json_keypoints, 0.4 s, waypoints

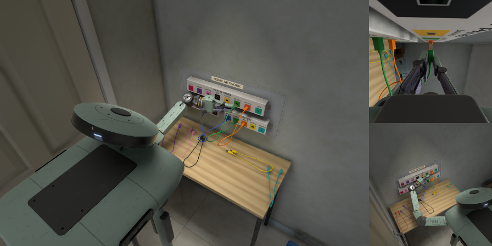R 816 -30 306, 24 -97 0, 2 0 100, 12. Base. Camera -167 -499 1123, 59 48 -65, 59 -81 -6
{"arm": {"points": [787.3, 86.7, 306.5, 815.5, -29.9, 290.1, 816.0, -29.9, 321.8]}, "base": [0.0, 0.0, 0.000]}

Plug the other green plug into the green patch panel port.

{"arm": {"points": [802.9, 85.7, 306.6, 831.2, -30.9, 295.9, 831.4, -30.9, 316.0]}, "base": [-0.1, -0.1, 0.000]}
